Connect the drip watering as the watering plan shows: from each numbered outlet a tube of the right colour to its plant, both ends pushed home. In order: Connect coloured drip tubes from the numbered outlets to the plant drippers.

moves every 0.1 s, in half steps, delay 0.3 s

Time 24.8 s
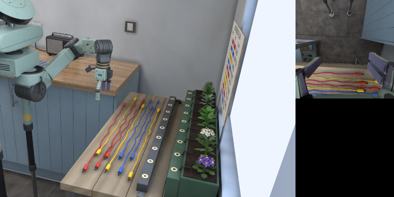C524 R457640567500600500516500599120e406603638

hold
B502498500
B507491500
B514482500
B520474500
B525468500
B528464500
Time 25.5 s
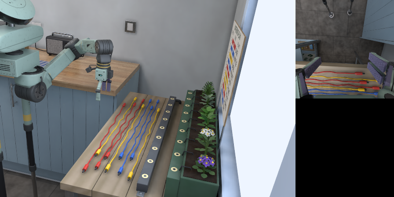C524 R459640563500600500516500599120e408603634

B529463500
B529465501
B526469501
B521474500
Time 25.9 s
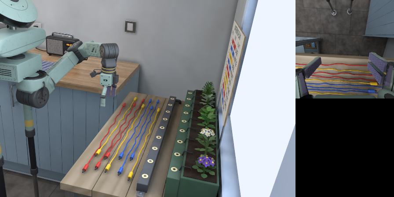C524 R468640546500600500516500599120e418603618

B515481500
B508489500
hold
hold
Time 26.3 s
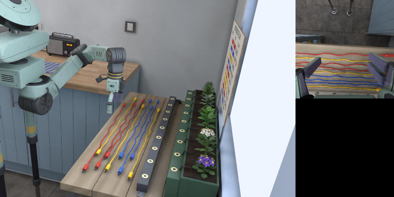C524 R476640533500600500515500599120e425603605

hold
hold
hold
hold
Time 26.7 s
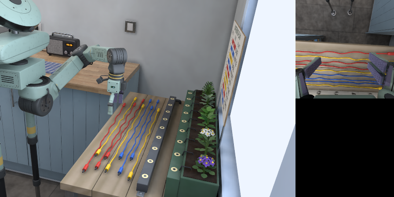C524 R476640533500600500515500599120e426603604

R521496514499474503460
R548492531499448504460
R569488545499432504460
R582486553501426502460e519496488
R597486561502422499460e531502484
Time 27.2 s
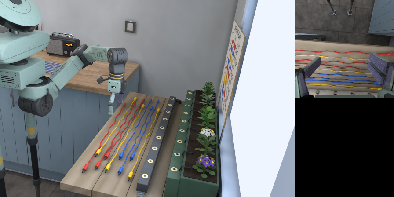C524 R479640535499600500502501600118e426601603

R608492568502418499460e533494477
R611498569501420497460e533486471
R611504569503422497460
R603514566505428496460
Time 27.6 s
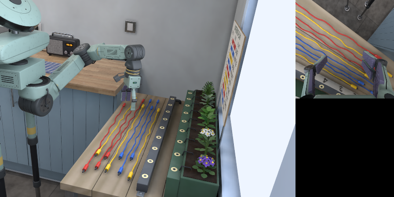C524 R498637547497600498449500586086e431599599

R592522559505434496467
R574524548503444495500
R555526535503458495500
R531524519503476497500
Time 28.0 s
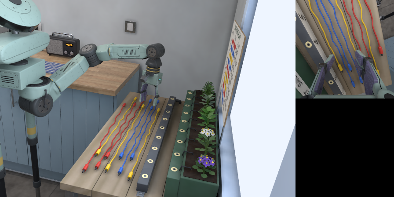C524 R521639561498600499411499545050e441599592

R510518505
R502508499
hold
R500502500
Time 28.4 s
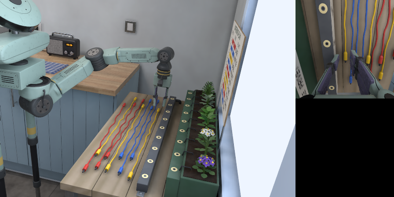C524 R531644567499600500402499521030e445602589

hold
R500502500500500500488
R497506499
R496514499
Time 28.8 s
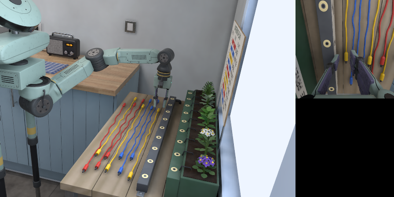C524 R531644567500600500402500521030e445602590

R496520501
R496526501
R496528499
R498528501
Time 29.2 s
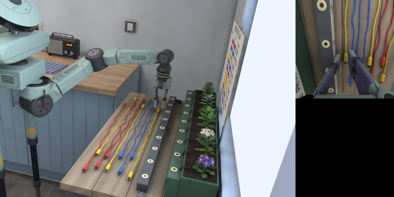C524 R530646567500600500402500521018e444603591

R500522500
R500518500
hold
R500512500500500500482
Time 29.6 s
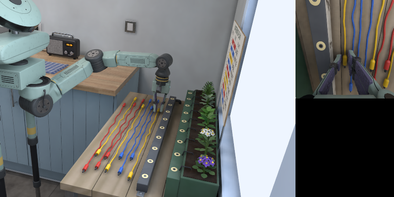C524 R530652568500600500402500521018e444605593

hold
hold
hold
hold
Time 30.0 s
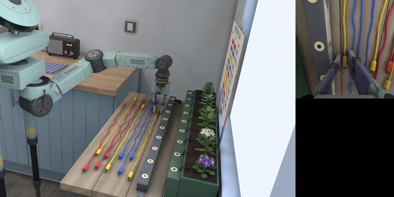C524 R529652568500600501402500521016e444605593

hold
hold
hold
R504502499
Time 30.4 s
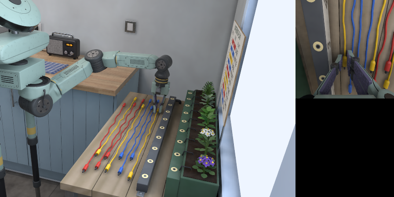C524 R529653568500600501402499521012e444605593

R505494496491500497500
R505480490464494486500
R505466484433486475500
R505458482418480468500
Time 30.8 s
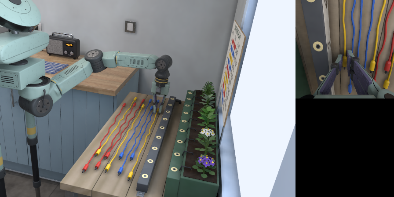C524 R529652567500600500402500521011e443605593

R507456477412476461500
R508452472413470459500
R510446472415466458500e411626558
R512444471417462457500
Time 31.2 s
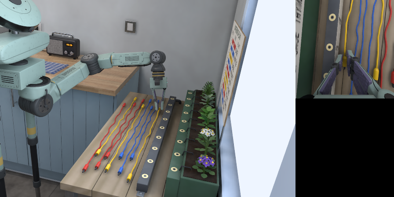C524 R531646564521588456403525504011e430620608

R511442469420460461500
R510438467419462465500
R509438468420464467500
R509438468426468471500
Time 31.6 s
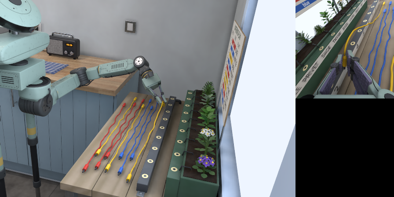C524 R533635557557538427419542458011e413647617

R508440466436474477500
R507442464446478482500
R507444462456480487500e513426513
R505448465468478493500e514362518
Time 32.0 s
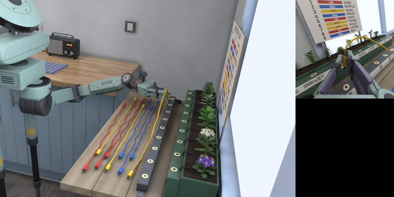C524 R535621551577485438442523422011e409665615

R506454467477474501500
R509460470488466508500e532326488
R511462469494458513500e540322466
R512468471501452516500e544330448
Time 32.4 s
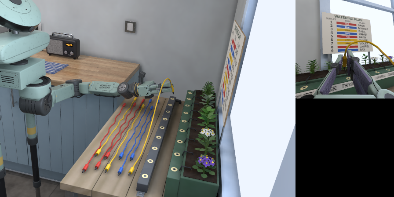C524 R537610543584463459457502410011e412641618

R510472474507450521500e551364437
R519476473507458529500e551406442
R529484474505470536500e548436447
R541492476503484543500e542458455
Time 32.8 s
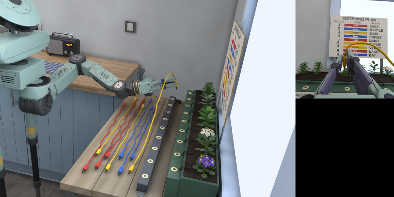C524 R539602537595470488487497401012e421608608

R550500478501496550500e537476465
R553506481499506551500e538496475
R551510482496512547500e543516482
R543524488497510530500e546540492
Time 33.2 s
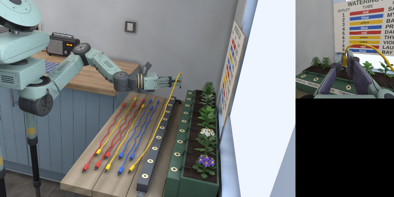C524 R546600532600499506506501400012e430598599

R532538494e541560504
R519548500e533568510
R508554499e519558513
R502556499
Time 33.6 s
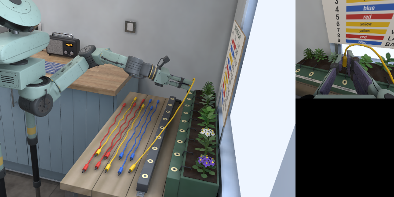C524 R556604529596526501500501400012e439605596

R500554500498500501500
R498546501
R500532500
R500520500
